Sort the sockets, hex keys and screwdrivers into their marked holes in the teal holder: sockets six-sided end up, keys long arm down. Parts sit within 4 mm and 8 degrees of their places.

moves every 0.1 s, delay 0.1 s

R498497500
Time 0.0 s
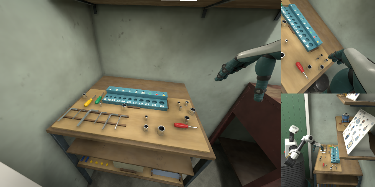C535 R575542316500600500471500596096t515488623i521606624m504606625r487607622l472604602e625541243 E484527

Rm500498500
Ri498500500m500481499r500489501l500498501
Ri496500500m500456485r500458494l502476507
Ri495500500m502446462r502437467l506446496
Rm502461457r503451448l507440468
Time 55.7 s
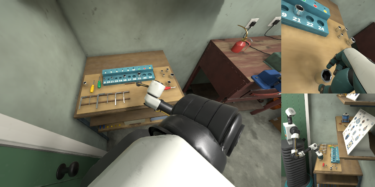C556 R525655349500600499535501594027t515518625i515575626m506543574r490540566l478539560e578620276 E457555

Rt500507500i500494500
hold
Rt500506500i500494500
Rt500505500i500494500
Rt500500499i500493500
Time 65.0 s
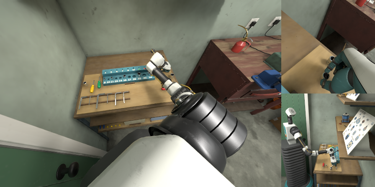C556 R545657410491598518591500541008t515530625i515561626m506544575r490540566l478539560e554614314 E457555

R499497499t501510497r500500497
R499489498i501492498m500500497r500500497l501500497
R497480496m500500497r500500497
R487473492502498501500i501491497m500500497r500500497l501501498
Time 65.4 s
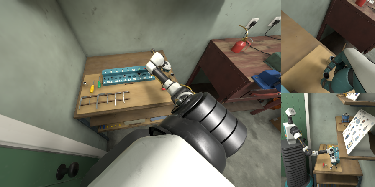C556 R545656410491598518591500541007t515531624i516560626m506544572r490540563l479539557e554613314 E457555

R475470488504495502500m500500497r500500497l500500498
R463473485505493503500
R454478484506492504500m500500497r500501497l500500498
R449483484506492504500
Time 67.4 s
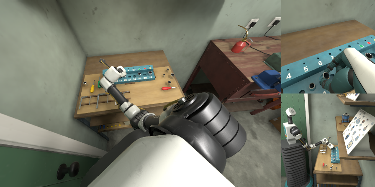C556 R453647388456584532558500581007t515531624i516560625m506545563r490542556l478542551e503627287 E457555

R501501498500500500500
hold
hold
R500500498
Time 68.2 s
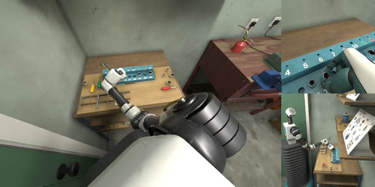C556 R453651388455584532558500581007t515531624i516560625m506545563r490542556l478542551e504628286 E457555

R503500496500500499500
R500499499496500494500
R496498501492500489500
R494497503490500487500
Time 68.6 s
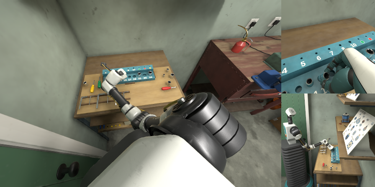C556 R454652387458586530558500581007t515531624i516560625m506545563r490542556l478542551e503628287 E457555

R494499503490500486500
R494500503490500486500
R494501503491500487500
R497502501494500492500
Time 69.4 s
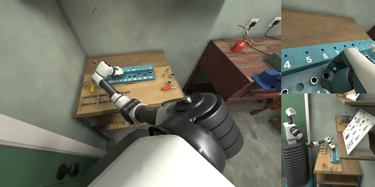C556 R451654389483598512558500581007t515531624i516560625m506545563r490542556l478542551e491617297 E457555

Rt500505499i500496499
Rt500501500i500499500
Rt500498500i500502500
Rt500496500i500504500
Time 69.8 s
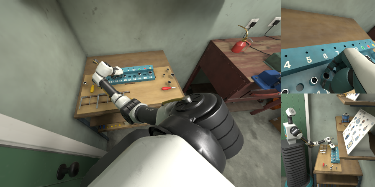C556 R451654389483598512558500581008t515530624i516561626m506545563r490542556l478542551e491617297 E457555

Rt500493500i500509500m500500502r500499502l500499501
Rt500495500m500497504r501497503l501498505
Rt500498500i499504500m500499507r500499506l501499504
Rm500500506r500499504l501498504
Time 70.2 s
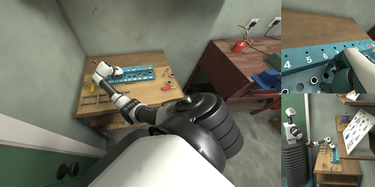C556 R451654389483598512558500581018t515524624i516570626m506543566r490540559l478540554e491617297 E457555

R500494498m500500503r500500503l500499504
R500486498m500500502r500500502l500499504
R507480500500499499500m500500502r500500502l500501503
R519479504499497498500m500500502r500500502l501500502
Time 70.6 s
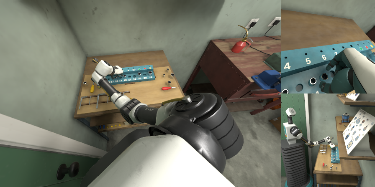C556 R451651389483598512558500582017t515524624i515570626m506543570r490540563l478539558e491617297 E457555

R533484507498496496500m500500502r500500502
R545487511498494494500m500500502r500500502
R551489512498493494500
R554490512498493494500m500501502
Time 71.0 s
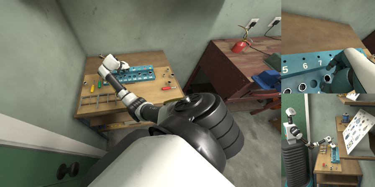C556 R467645393489599508552499585017t515524624i515570626m506542573r490540565l479539560e499619301 E457555

R554492512498492493500
R553494512497492493500
R553495512497493493500
R554495512498493493500
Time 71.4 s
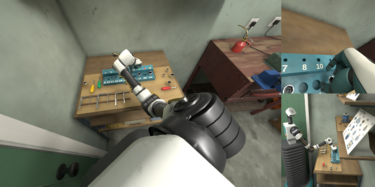C556 R489643398497600504542498591018t515524624i515570626m506543574r490540566l479539560e516621307 E457555

R554496513498492493500
R554497512498492494500
R554497512497493494500
R554498512497493493500
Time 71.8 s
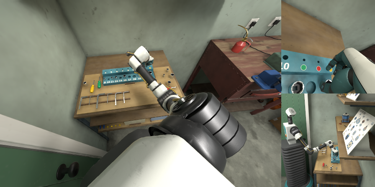C556 R513642404507600501531497595018t515524624i515570626m506543574r490540566l479539560e537619312 E457555

R553499512498493493500
R553500512498493493500
R553501512498493494500
R553503512498493494500
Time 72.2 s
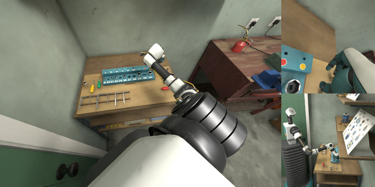C556 R536643410517599498520498598018t515524624i515570626m506543574r490540566l479539560e557610316 E457555

R549505511498493494500
R542507509498494495500
R530510506499496496500
R515512503
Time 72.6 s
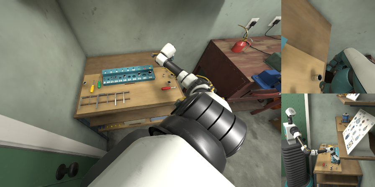C556 R555646415525597497511501599018t515524624i515570626m506543574r490540566l479539560e570601317 E457555

R503510500500499499500
R499504499
hold
hold
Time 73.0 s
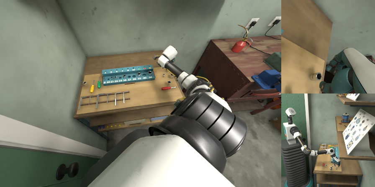C556 R558650416526597497510501600018t515524624i515570626m506543574r490540566l479539560e570602316 E457555

R499503498
R498508498
R497511498
R498510499
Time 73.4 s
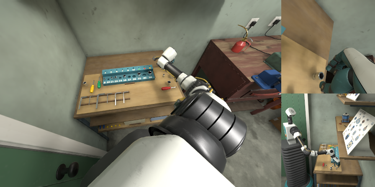C556 R557653416526597497510501600018t515524624i515570626m506543574r490540566l479539560e569603316 E457555

R499509499
R500507499
hold
R499500499
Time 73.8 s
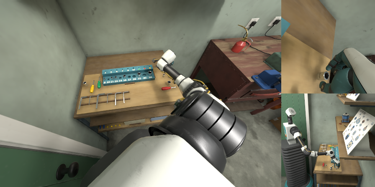C556 R557657416526597497510501600018t515524624i515570626m506543574r490540566l479539560e567605315 E457555

hold
hold
Rt500505500i500493500
hold
Rt500505500i501493499
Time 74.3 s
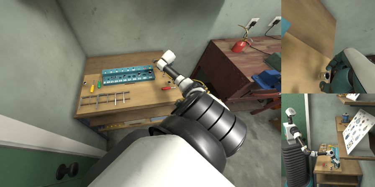C556 R557657416526597497510501600016t515525624i515568626m506543574r490540566l479539560e566606315 E457555

Rt500504500i501493499
Rt500504500i501494500
Rt500502499i500497499
Rt501507498i501493498m500500497r500501498l500500498
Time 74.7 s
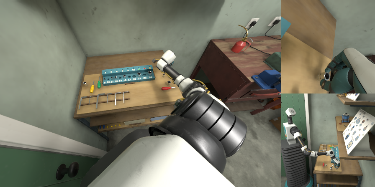C556 R557657416526597497510501600009t515529625i516562626m506543574r490540566l479539560e566606315 E457555

Rt501510497i501492497r500500497l501500497
R499497498m500500497r500500497
R499489498t501510497i501491497m500500497r500500497l501501497
R497480498501499500500m500500497r500500497
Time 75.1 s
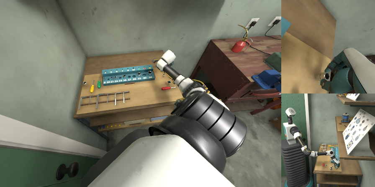C556 R557657415526597497510501600008t515530624i516561625m506544572r490540563l479539557e567606315 E457555

R487473496501496499500m500500497r500500497l500500498
R475472492501493497500t501510498m500500497r500500497l500500498
R462474488501489496500
R454478485502487495500m500500497r500501497l500501498
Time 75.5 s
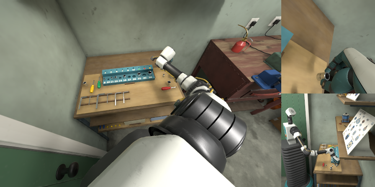C556 R552648414528596500504499600007t515530624i515561625m506544568r490540560l479539554e570603315 E457555

R449482484502485495500
R447486484502485495500m500500497l500501498
R447489484502484495500
R447491484502484495500m500501498r499501499l500501499
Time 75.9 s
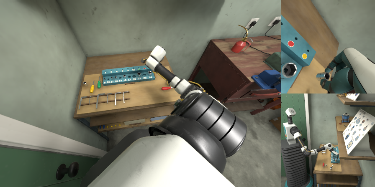C556 R529640407534593511481496598008t515530624i515561625m507544564r490541557l479541552e559613312 E457555

R447493483503484495500
R446494483503485495500
R447496483502485495500r500502499
R446497484502484495500
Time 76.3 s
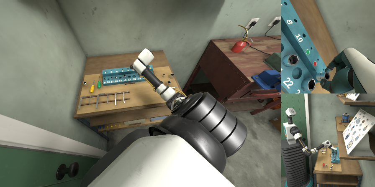C556 R507637401538590522458495591008t515530624i515561625m507545563r490542556l478541551e540623307 E457555

R447499484502484495500
R448500484502484495500
R447502484503484495500
R448504485503485495500
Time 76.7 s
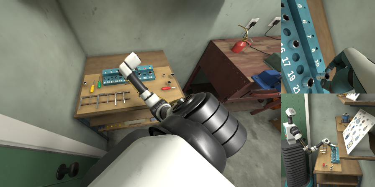C556 R488638395538587532440496580008t515530624i515561625m507545563r490543555l478541551e525626301 E457555

R449507486502485495500
R451511486502485495500
R459515490502488496500
R469518493502491497500
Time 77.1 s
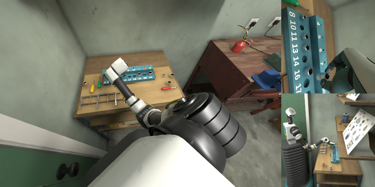C556 R466641390536582544424499565008t515530624i515561625m507545563r490543555l478541551e508627293 E457555

R482516496501495499500
R494513498
R500507499
hold
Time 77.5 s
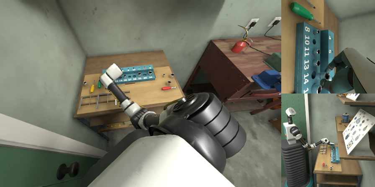C556 R458648389534581548419500558008t515530624i515561625m507545563r490543555l478541551e504627290 E457555

hold
hold
R498499498
R498501498501500499500
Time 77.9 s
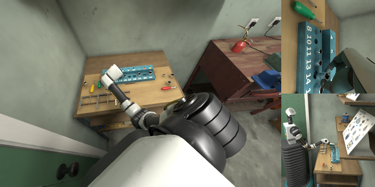C556 R458649389534581548419500558008t515530624i515561625m507545563r490543555l478541551e504627289 E457555

R498502497
R498502496
R498501495
R498500496499500501500
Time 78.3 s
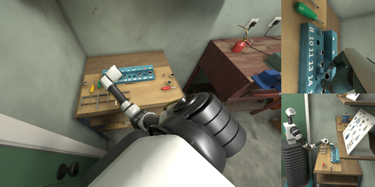C556 R457651388535580548419500558008t515530624i515561625m507545563r490543555l478541551e503627288 E457555

R500498499495500504500
R502498502490500507500
R504498504487500509500
R504498504487500510500
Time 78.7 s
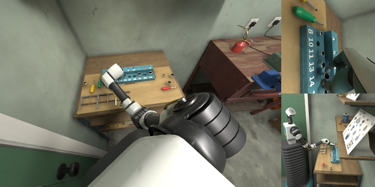C556 R457651388529587540419501558008t515530624i515561625m507545563r490543555l478541551e504626291 E457555

R504499505487500510500
R504500504488500510500
R503502502492500506500
R501503500
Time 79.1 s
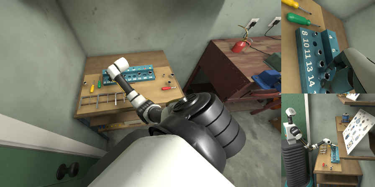C556 R458652390517596523419500558008t515530624i515561625m507545563r490543555l478541551e510624300 E457555

R500502499
R500499499
hold
hold
hold
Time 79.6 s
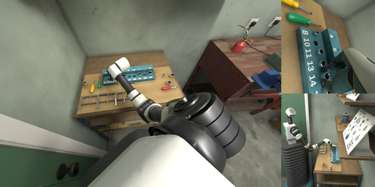C556 R458654390516596522419500558008t515530624i515561625m507545563r490543555l478541551e511624301 E457555

Rt501508498i501493498
Rt500503499i500498499
Rt500499500i500501500
Rt500497500i500503500
Rt500495500i500505500
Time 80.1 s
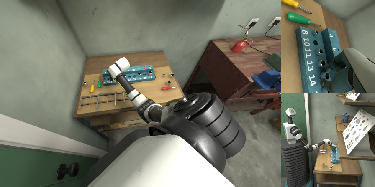C556 R458654390516596522419500558010t515529624i515563625m507545563r490543555l478541551e511624301 E457555

Rt500495500i500506500m500499505r500498504l500500503
Rt500498500m500499504l500499503
Ri500502500m500498508r500498507l501498506
R500497499m500500506r500500504
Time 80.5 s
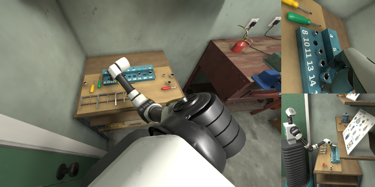C556 R458654390516596522419500558017t515525624i515568625m507544566r490542559l478541553e511624301 E457555

R500490499m500500506r500500502l500500503
R502483499500501500500m500500502r500500502l500500502
R510480500500505500500m500500502r500500502
R522481501500509500500r500500502
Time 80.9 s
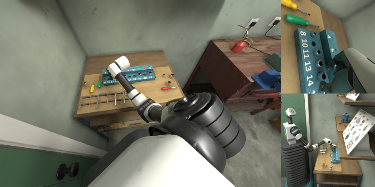C556 R458650390516596522419500559016t515525624i515569625m507543573r490541563l478540558e511623301 E457555

R533485502500514500500r500500502l501500501
R541489503500517500500
R545492504500518500500r500499501
R545493504500519500500
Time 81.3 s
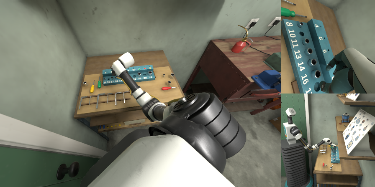C556 R474644392521596518434500575016t515525624i515569625m507543574r490541566l479539560e522625303 E457555

R545494504500519500500
R544495504500519500500
R545497504500519500500
R546497504500519500500
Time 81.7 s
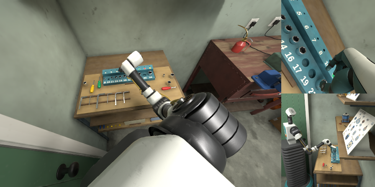C556 R490643394524596512454500589016t515525624i515569625m507543574r490540566l479539560e532624305 E457555

R545497504500519500500
R545498505500519500500
R545500504500519500500
R546500504500519499500
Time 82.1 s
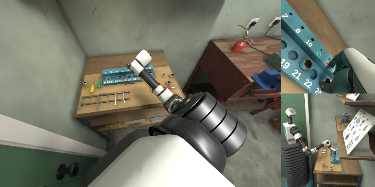C556 R510642396526597505480500598016t515525624i515569625m507543574r490540566l479539560e547621308 E457555

R546500504500519499500
R546501505500520500500
R545503505500519500500
R543505504500518500500
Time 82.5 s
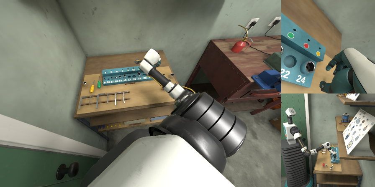C556 R530643398526597498509500600016t515525624i515569625m507543574r490540566l479539560e560614310 E457555

R539507503500517500500
R532510503500514500500
R519512502500508500500
R506511500
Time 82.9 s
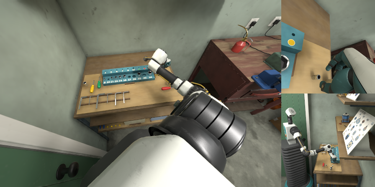C556 R546647400524597491533500595016t515525624i515569625m507543574r490540566l479539560e568608312 E457555

R500507499500501499500
hold
R499498499
hold
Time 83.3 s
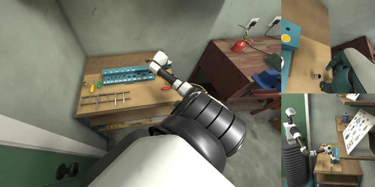C556 R548651400525596491536500593016t515525624i515569625m507543574r490540566l479539560e567609311 E457555

R499499499t500501500i500499500
R499503499t500505499i500495499m500500499r500500499l500500499
R498508499t500501500i500499500m499500500r499500500l500499500
R499511498t500504499i500496499r500500499
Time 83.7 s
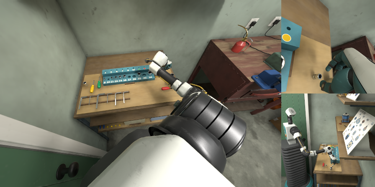C556 R548652400525596491535500594013t515528624i515566625m507543574r490540566l479539559e567610311 E457555

R499511499t500499500i500501500r500500501
R499509499t500503499i500496499m500500499r500501500l500500499
R499507499t501507499i501493499m500500497r500500497l501500498
R500503499i501493498r500500497l501500497
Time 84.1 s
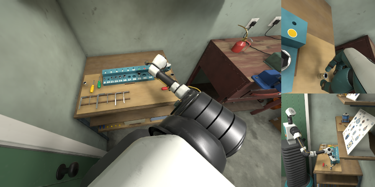C556 R548657400525596490535500593010t515529623i516564625m506543573r490540566l479539559e565612309 E457555

Rt499496501i499504501m500500502r500500501l500500501
Ri498507502m500500502r500500502
Rt499493501m500500502r500500502
Rt500504500i500496500r500500501
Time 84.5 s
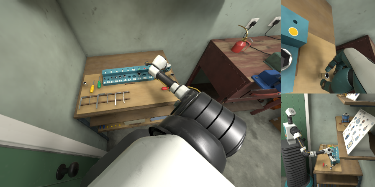C556 R548658400525596491535500594012t515528624i515566626m506543573r490540565l479539559e564613309 E457555

Ri500493499
Ri501493500m500501501
Rt500504500i501495500
Ri501495500
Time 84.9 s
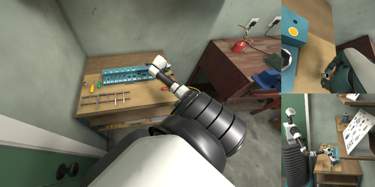C556 R548658400525596491535500594005t515532624i516561626m506543574r490540566l478539560e564613309 E457555

Rt500501500i500497499
Rt501506498i501493497m500500497r500500498l501501498
Rt501508497i501493497r500500497
R499497499t501510497i501492498m500500497r500500497l501500497
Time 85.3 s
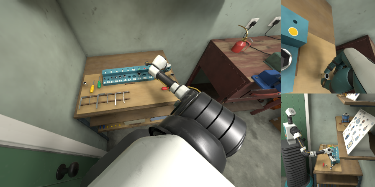C556 R548658400525596491535500594004t515532624i516558625m506544573r490540565l479539558e564613309 E457555

R499490499t501509498m500500497r500500497l501500497
R497482499500499501500m500500497r500500497
R487475498500495502500t501508498m500500497r500500497l500500498
R475472496499492502500m500500497r500500497l500500498
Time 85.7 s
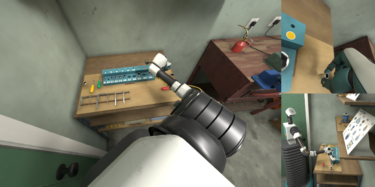C556 R547653400524597491534500594003t515533624i516558626m506544569r490540561l479539555e566611310 E457555

R462473495499488503500
R454478494499485505500m500500497r500501498l500501498
R449482493498483505500
R448485493498483505500m500500497r500501498
